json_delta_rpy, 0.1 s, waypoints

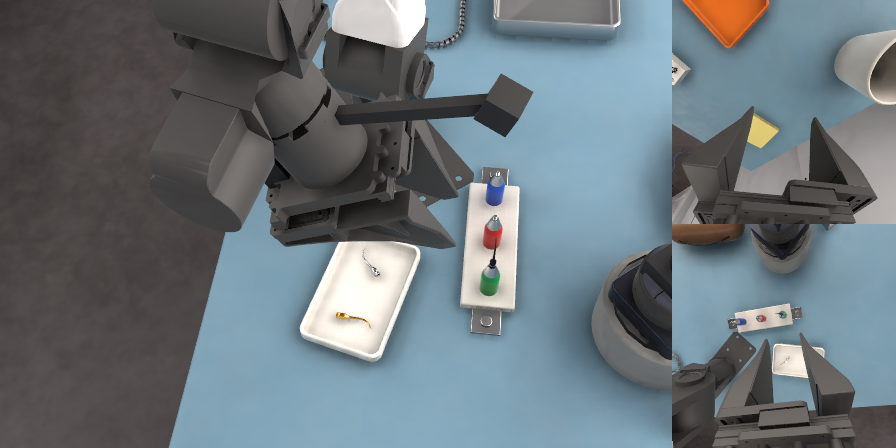R 124 -124 970, -33 26 -91, 62 78 -1, 40. L 397 296 959, -3 2 -100, 0 100 2, 75. Camera 334 140 1470, -24 -50 -83, -85 52 -7

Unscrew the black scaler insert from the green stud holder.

{"right": {"position": {"x": -26.4, "y": 14.6, "z": -4.6}, "rotation": {"roll": 1.8, "pitch": 3.4, "yaw": -3.5}}}
